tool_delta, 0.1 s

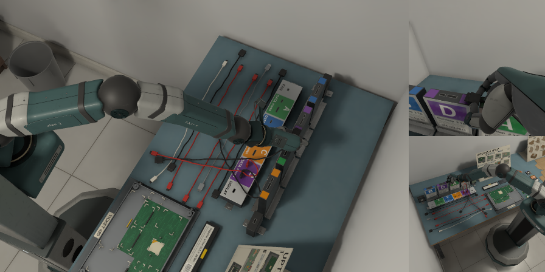R 185 1289 636, 39 76 52, 81 -1 -59, 9, tips 18 30 106, 18 63 107, 6 44 67. Base. Camera 1431, -7 89 45, 100 7 0

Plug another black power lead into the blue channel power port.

R498500502500500500491t500504498i501494498m500500500 B500500500
